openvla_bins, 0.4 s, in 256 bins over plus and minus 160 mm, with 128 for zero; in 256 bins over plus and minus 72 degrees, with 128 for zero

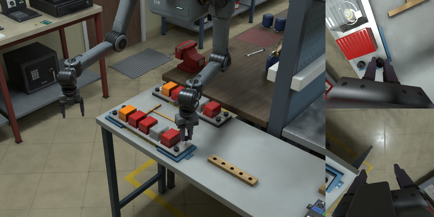R -438 27 1910, 1 83 56, -99 10 -13, 80. L 104 128 1741, 1 83 56, 96 -17 23, 23. Base. Camera 1154, -1 -83 -56

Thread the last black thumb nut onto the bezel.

128 128 128 128 128 128 217 128 140 136 128 128 128 52 128 128 128
